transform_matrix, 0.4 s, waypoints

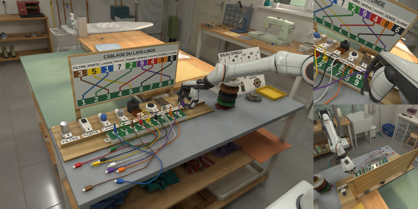R 778 68 86, 6 22 -97, 100 -3 5, 2, tips 22 50 154, 26 81 157, 9 65 87, -15 62 78, -32 60 71. Base. Camera -19 811 727, 70 -50 -51, -55 -83 6
matrix: 0.015 0.998 0.056 0.778 0.975 -0.027 0.221 0.068 0.222 0.052 -0.974 0.086; gripper: 0.002; thumb: 0.022 0.050 0.154; index: 0.026 0.081 0.157; middle: 0.009 0.065 0.087; ring: -0.015 0.062 0.078; little: -0.032 0.060 0.071
base: 0.000 0.000 0.000

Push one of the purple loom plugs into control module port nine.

matrix: 0.036 0.998 0.058 0.784 0.970 -0.049 0.236 0.073 0.239 0.047 -0.970 0.079; gripper: 0.000; thumb: 0.024 0.061 0.149; index: 0.027 0.069 0.151; middle: 0.009 0.064 0.089; ring: -0.015 0.062 0.079; little: -0.031 0.060 0.071
